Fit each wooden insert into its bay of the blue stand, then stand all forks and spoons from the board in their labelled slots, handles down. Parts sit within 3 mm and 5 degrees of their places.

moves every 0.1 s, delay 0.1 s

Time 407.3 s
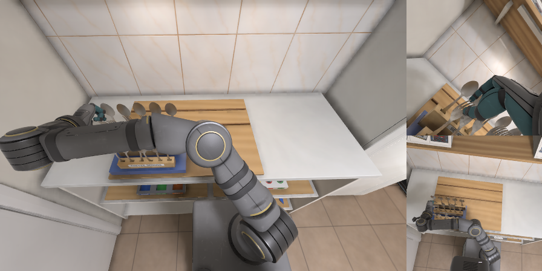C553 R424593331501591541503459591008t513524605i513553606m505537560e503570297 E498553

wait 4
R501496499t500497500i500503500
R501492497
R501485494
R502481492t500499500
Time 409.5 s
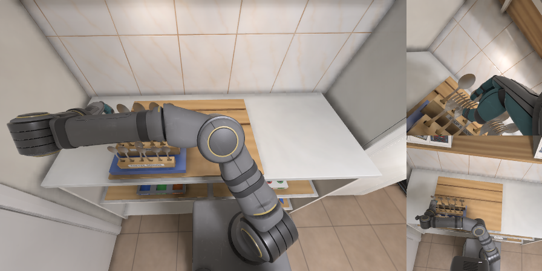C553 R429593331501595530503470595012t513522604i513556605m506537562e509566298 E498553

R503498506i500496500
R503498506t500504500i500496500
Rt500504500i500495500
Rt500504500
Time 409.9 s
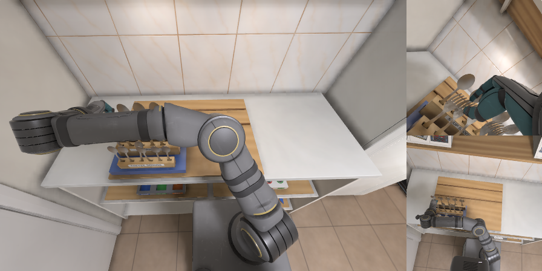C553 R429593332501595530503470595006t513527604i513553605m505537562e509566298 E498553

R501499501t500504500i501495500
Rt500504500i501495500
Rt500504500i501495500
Rt500504500i501495500
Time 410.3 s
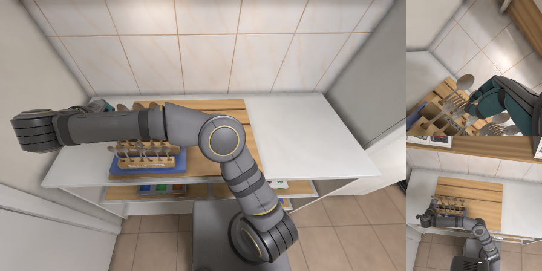C553 R429593332501595530503470595000t513531604i514547606m505537562e509566298 E498553

Rt500501500i500498500
Rt500502499i500497499m500500499
Ri500497498
Rt500505499i500495499m500500498
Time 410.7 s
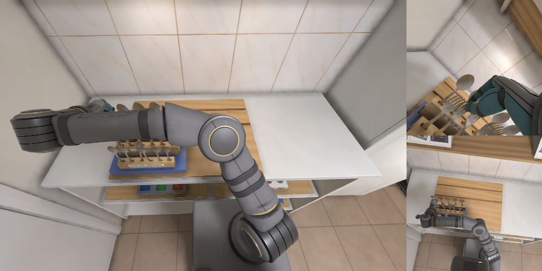C553 R429593332501595530503470595000t513532605i514545606m505537562e509566298 E498553

hold
hold
R502499501
R503498500501500501500
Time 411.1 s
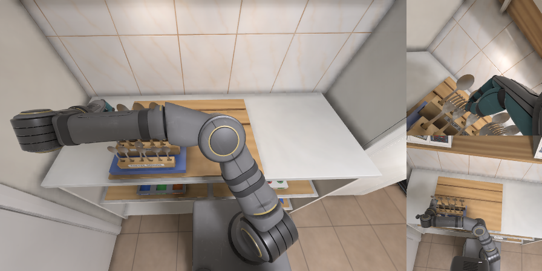C553 R429593332501595530503470595000t513533605i514545606m506537560e509566298 E498553

R504498500502500502500
R505498499502500503500
R506498499503500503500
R507498499503500504500
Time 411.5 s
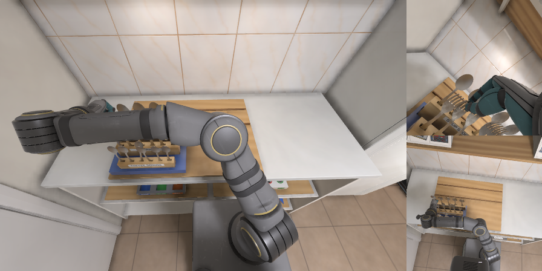C553 R430593332500595531503469595000t513533605i514545606m506537560e510565298 E498553

R507498499504500504500
R507499499504500504500
R507499498503500504500
R506499498503500503500
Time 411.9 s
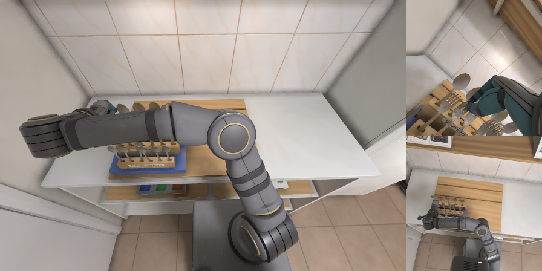C553 R432592332496594535505465594000t513533605i514545606m506537560e513563298 E498553

R506499499502500503500
R505500500502500502500
R504501500502500502500
hold
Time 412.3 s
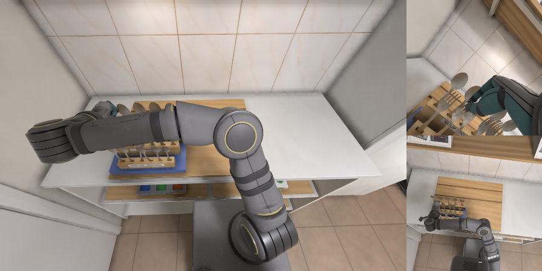C553 R433592332493592537506463593000t513533605i514545606m506537560e516562298 E498553

R502501500
R502501500500500501500
hold
hold
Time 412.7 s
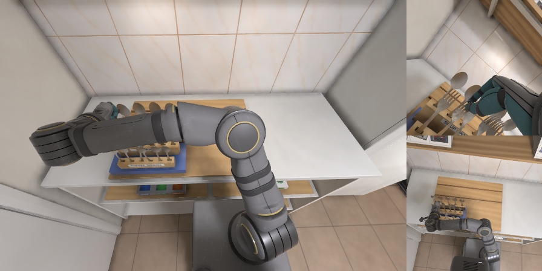C553 R433593331492592539506462592000t513533605i514545606m506537560e517562298 E498553

hold
R501501501t501503499i501496499m500500499
Rt500501500i500499500m500500499
Rt500499500i500501500m500500501
Rt500498500m500500501
Rt500498500i500502500
Rt500497500i499504500
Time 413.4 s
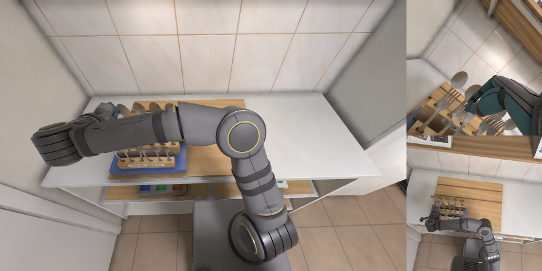C553 R434593332491592539506462592000t512531605i514545606m506537560e517562298 E498553

Rt500495500i499510500
Rt500491499i498514499m500500501
Rt500495499i499509498m500500502
Ri500504499
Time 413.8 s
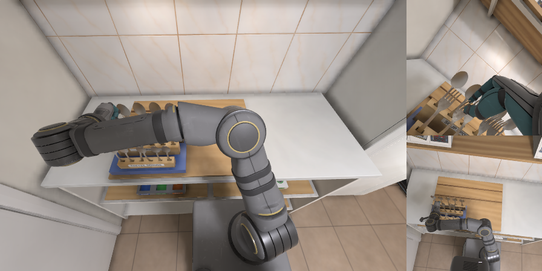C553 R434593332491592539506462592005t512526605i513551606m506537560e517562298 E498553

Ri500499500
Rt500501500
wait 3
R502495499t500498500i500502500
R502491497
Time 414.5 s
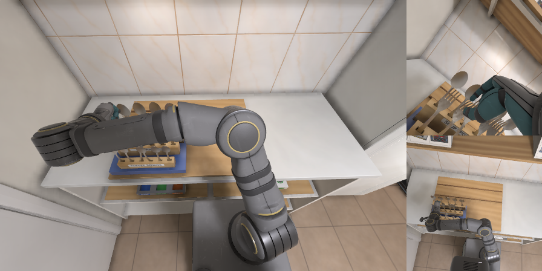C553 R434593332491592539506462592008t512525604i513554605m506537562e517562298 E498553

R503484494i500502500
R504480493
R509483500496500496500
R514490509493500493500
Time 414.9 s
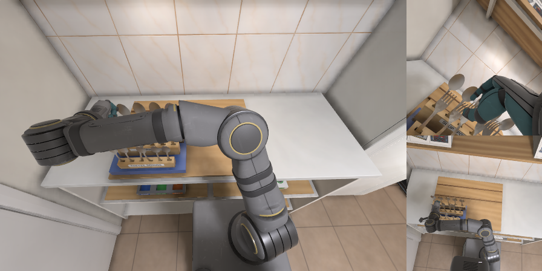C553 R434589330491592538506462592011t512523604i513556605m506537562e517561297 E498553

R516502517491500491500
R516512520492501492500
R511517517
R507517512
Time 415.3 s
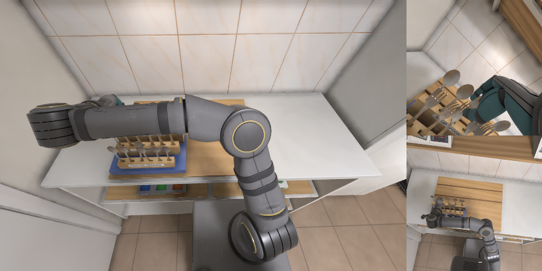C553 R439590334500595531504469595012t512523604i513556605m506537562e519561298 E498553

R504512507
R502507503
hold
hold
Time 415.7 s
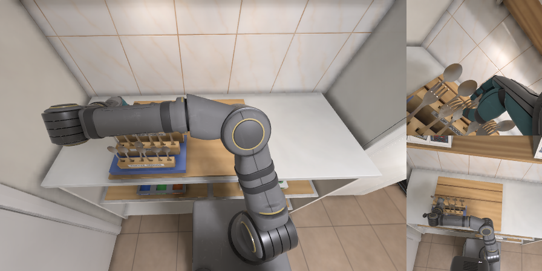C553 R440593336501596529504471595012t512523604i513556605m506537562e519561299 E498553

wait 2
Rt500505500i500496500
hold
R502499501i500496500
Rt500504500i500495500
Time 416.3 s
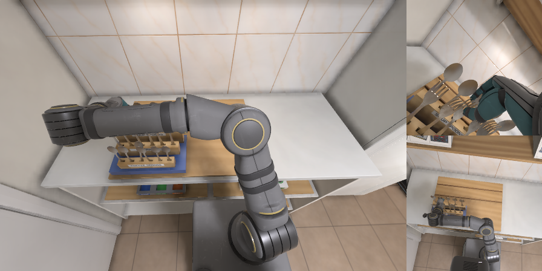C553 R440594336501596529504471595007t512526604i513554605m506537562e519561299 E498553

Rt500504500
Rt500504500i500495500
Rt500504500i500495500
Rt500504500i500495500
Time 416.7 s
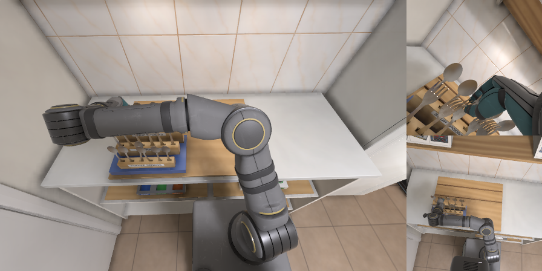C553 R440594336501596529504471595000t512530604i513549605m506537562e520561299 E498553

Rt500504500i501495500
Ri500497500
Ri501496498
Rm500500498
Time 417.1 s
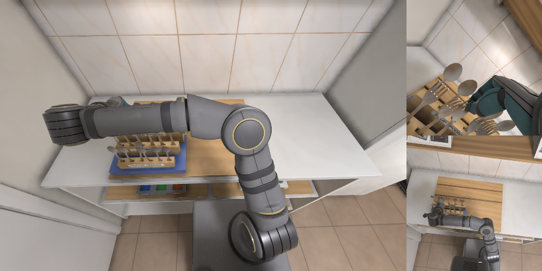C553 R440594336501596529504470595000t512533605i514546606m506537562e520561299 E498553

Rt501502499
hold
Rm500500499
hold
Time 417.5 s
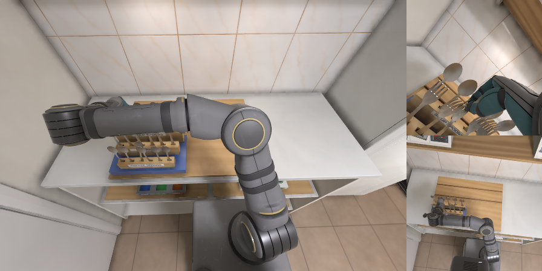C553 R440594336501596529504471595000t513532605i514545605m506537560e520561299 E498553

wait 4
R502499500501500501500
R503498499502500501500
R504497498503500502500i500498500m500500499e505498501
R505497496504500502500
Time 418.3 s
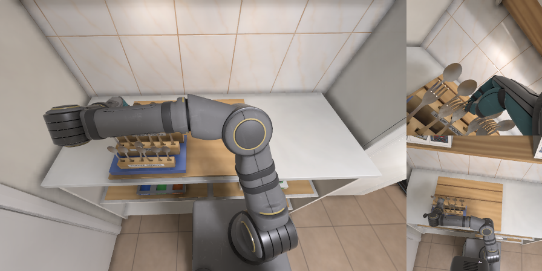C553 R440593336501595531504469595000t513532605i514545605m506537560e520561299 E498553

R505497495505500503500
R506498495506500503500
R506499494507499504500
R507499494507499504500
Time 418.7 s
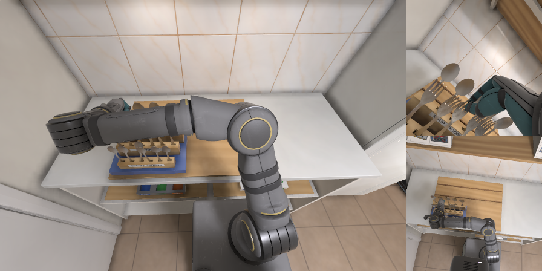C553 R441593335498593536505465593000t513532605i514546606m506537559e522560299 E498553

R507500494506499504500
R506499495506500503500
R505500496505500503500
R505500497
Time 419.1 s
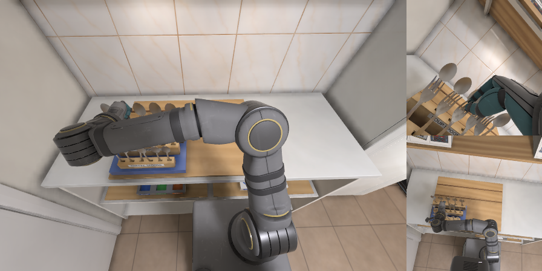C553 R443593333494591542506458591000t513532605i514546606m506537559e525558297 E498553

R504500498503500502500
R503501498
hold
hold
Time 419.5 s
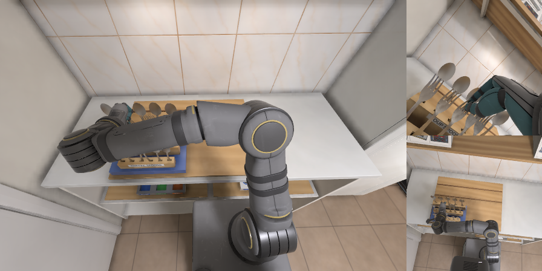C553 R443593332492589545506456589000t513532605i514546606m506537559e526557296 E498553

R501501500
hold
hold
hold
R501500500500497500500
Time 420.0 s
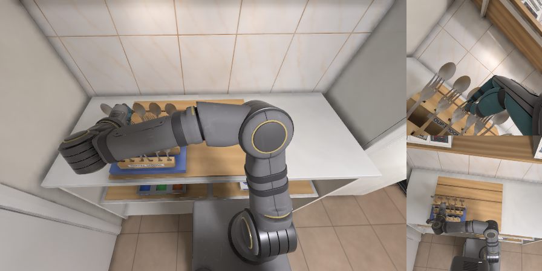C553 R443594332492589545506455589000t513532605i514546606m506537559e526557296 E498553

R500500500500495500500
R500500500500495500500
hold
hold
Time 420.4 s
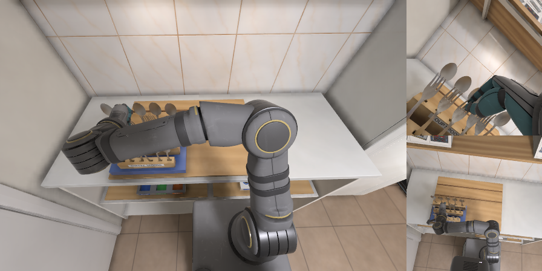C553 R443594332490589545503455589000t513533605i514546606m506537559e527557296 E498553

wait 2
Ri500498499
Rt499500500i500499500
Rt500499500i500501500
Rt500498500i500502500
Rt500497500i500502500
Rt500497500i499503500
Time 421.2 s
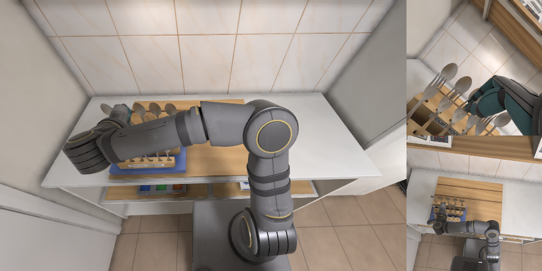C553 R443594332490589545502455589000t513532605i514547606m506537559e528557296 E498553

Rt500493500i499507500m500500501
Rt500495500m500500502
hold
Rm500500502
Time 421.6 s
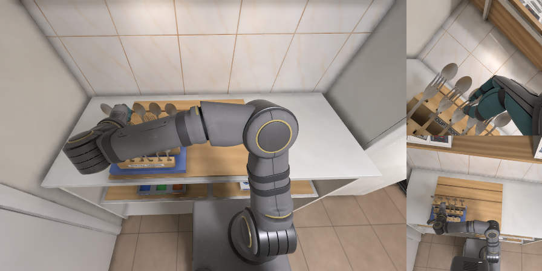C553 R443594332490589545502455589006t512526605i513552606m506537560e528557296 E498553

hold
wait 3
R502496499t500497500i500502499m500499501
R502492497
R503485494
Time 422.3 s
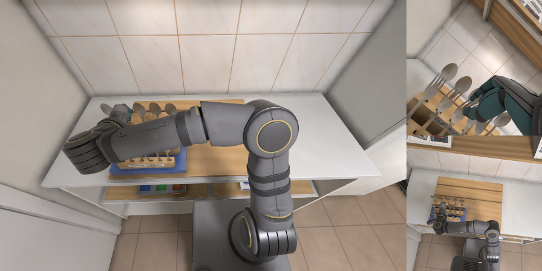C553 R443593332490589545502455589009t512524605i513555605m506537562e528557296 E498553

R504481492
R509482495497501498500
R515486501493503496500
R521491510489504494500
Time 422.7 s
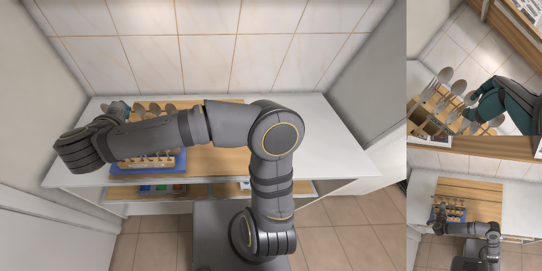C553 R444588330491589544502456590011t512522605i513556605m506536563e529555294 E498553

R525497516487504492500
R522506519488503493500
R517515519491503495500
R510518514
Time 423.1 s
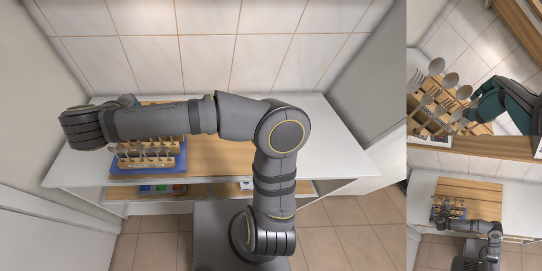C553 R451588333499595532503468595011t512522605i513556605m506536563e532556295 E498553

R505517510
hold
R502506503
hold
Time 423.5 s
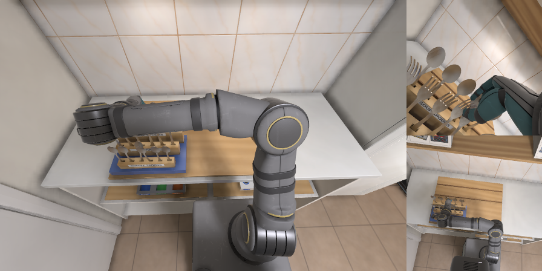C553 R453593336501596530504470595011t512522605i513556605m506536563e533557297 E498553

hold
hold
Rt500504500i500499500
Rt500506500i500497500
hold
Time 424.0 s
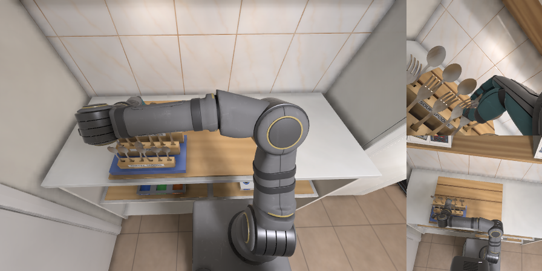C553 R453594336501596530504470595010t512524605i513556605m506536563e533557298 E498553

R501500501t500505500i500496500
Rt500505500i500496500
Rt500505500
Rt500505500i500496500
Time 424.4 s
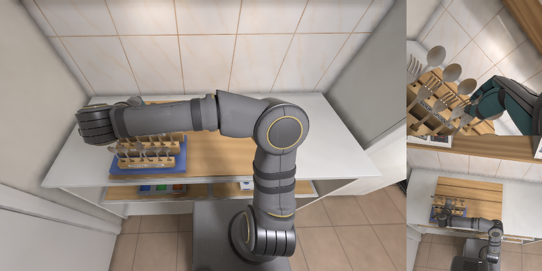C553 R453594336501596530504470595001t513530605i513551605m506536563e533557298 E498553

Rt500505500i500496500
Rt500505500i500496500
Ri500496500
Rt500503499i500498499
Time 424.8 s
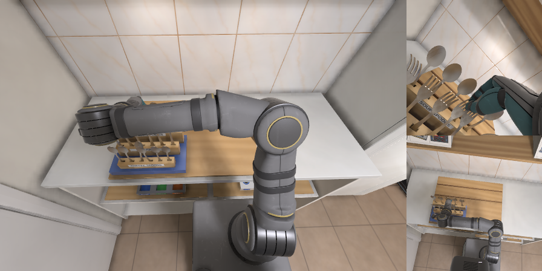C553 R453594336501596530504470595000t513535605i513548606m506536563e533557298 E498553

Ri500497499m500500498
hold
Rm500500498
Rm500500498
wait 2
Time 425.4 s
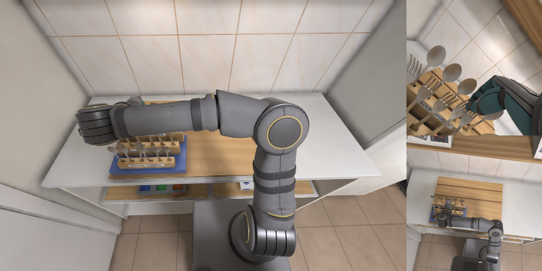C553 R453594336501596530504470595000t512535605i513548606m506536560e533557298 E498553

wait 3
R501499500501500500500
R501498499502500500500
R501498497503500500500
R501497495505500501500e500499498
R501498494506500501500
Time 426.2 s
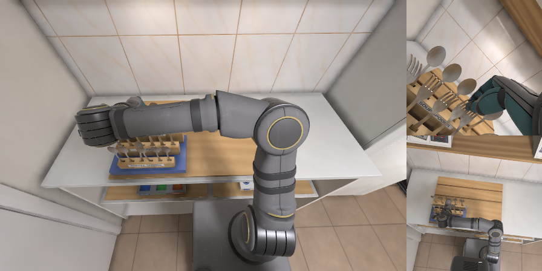C553 R453593336501595531504469595000t512535605i513548606m506536559e533557297 E498553

R501498493507500501500
R501499493507500500500
R501499493507500500500
R501500493507500500500
